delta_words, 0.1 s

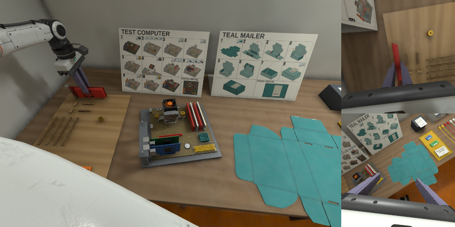R 320 139 110, 14 91 40, 71 19 -68, 128. L -402 455 535, 0 100 0, -3 0 -100, 17. Base. Camera 528, 0 77 64, 100 0 0

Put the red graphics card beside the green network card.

L up 2 tipaway 0 close 17 B500500500
